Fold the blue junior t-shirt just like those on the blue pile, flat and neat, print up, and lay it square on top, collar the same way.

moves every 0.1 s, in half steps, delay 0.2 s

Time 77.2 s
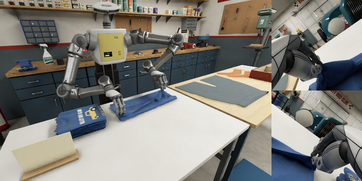C524 R479605406525586456544450425000t519550631i524564636m507559634r489557631e373595468 L547594460525587457456550575000t519447631i524435637m506445633r489446631e591519540

R507498493t502520490 L520494471t501482491e492484475
R505500495t502520490 L513496480t501482491
Rt502520490 L507498491t501482491
Rt502520490 Lt501482491
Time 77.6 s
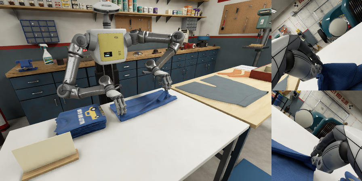C524 R480604403525586456544450425000t519550631i524564636m507559634r489557631e374595466 L552591451525587457456550575000t519447631i524435637m506445633r489446631e590515538

Rt502520490 Lt501482491
Rt502520490 Lt501482491
R500500502t502520490 Lt501482491
Rt502520490 Lt501482490
Rt502520490 Lt501482490
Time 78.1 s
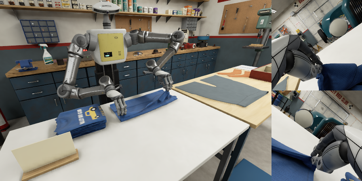C524 R481604402525586456544450425000t519550631i524564636m507559634r489557631e375595466 L553590449525587457456550575000t519447631i523435637m506445633r489446631e590515538

Rt502520490 Lt501481490
Rt502520490 Lt501481491
Rt502520490 Lt501481491
Rt502520490 Lt501481491
Rt502520490 Lt501482490
Rt502520490 Lt501482490
Rt502520490 Lt501481490
Rt502520490 Lt501481490
Rt502520490 Lt501481490
Rt502520490 Lt501481490
Rt502520490 Lt501481490
Rt502520490 Lt501481490
Rt502520490 Lt501481490
Rt502520490 Lt501481490
Rt502520490 Lt501481490
Rt502520490 Lt501481490
Rt502520490 Lt501481490
Rt502520490 Lt501481490
Rt502520490 Lt501481491
Rt502520490 Lt501481490
Rt502520490 Lt501481490
Rt502520490 Lt501481490
Rt502520490 Lt501481490m500504499
Rt502520490 Lt501481490
Rt502520490 Lt501482490
Rt502520490 Lt501482490
Rt502520490 Lt501482491
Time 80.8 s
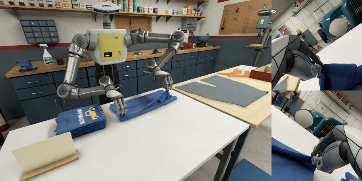C524 R481604402525586456544450425000t519550631i524564636m507559634r489557631e375595466 L553591449525587457456550575000t519446631i524435637m506449632r489446631e590515538

Rt502520490 Lt501482491
Rt502520490 L501502504t501482491
R501500506t502520490 L499504510t501483491
R499500508t502520490 L496506517t501483491i498524491r500501500
R496502511t502520490 L492512525t501484492
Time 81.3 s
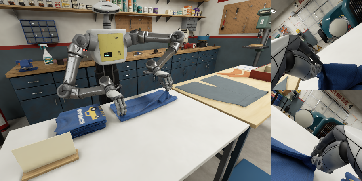C524 R481604402525586456544450425000t519550631i524564636m507559634r489557631e375595466 L553591449525587457456550575000t520444630i524438636m506449632r489446631e590515538

R494504513t502520490 L487518532t501484491
R494506515t502520490 L485520535t501484492e494520489
R494506515t502520490 L487524532t501484491m500501499r500497500e494518487
R496506513t502520490 L490522526t501484491
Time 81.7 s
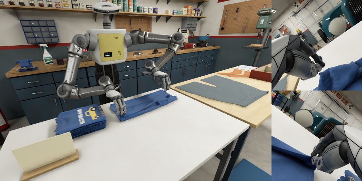C524 R480605404525586456544450425000t519550631i524564636m507559634r489557631e374595467 L551593454525587457456550575000t520444630i529440636m506449632r489447631e591518540

Rt502520490 Lt501484491r500498500
Rt502520490 L499504506t500488494i493516493m500500501
Rt502520490 Lt501497498i495511496m501498502
Rt502520490 Lt499504501i497507498m501496503
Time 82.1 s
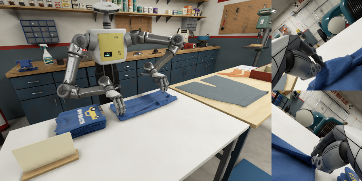C524 R479606406525586456544450425000t519550631i524564636m507559634r489557631e372596469 L549597458525587457456550575000t520443630i529440636m506449631r489445631e590521540

R499502504t502520490 L500498502t498510502i499502500m501491503r500495501
R495506507t502520490 Lt495529505i500483503m501476505r499478503
R494510511502500500500t502520490 L502496500502500502500t492546503i500462501m501457503r500459501
R496512511504500501500t502520490 L501492496507500503500t493542501i500466500m500459500r500467500
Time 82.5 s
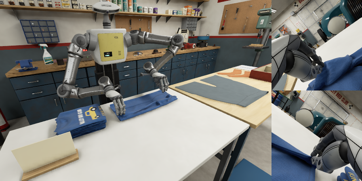C524 R478606406525586456544450425000t519550631i524564636m507559634r489557631e372596469 L549596458525587457456550575000t519449631i527439637m506444634r489442632e590521540

R496512511505500503500t502520490 L501488494509500505500t495529498i498481498
R496510511507500503500t502520490 L501488494509500507500i498489497r500489498
R499506508509500505500t502520490 L503486492511500506500i499493498
R501504504513500508500t502520490 L502486490513500506500
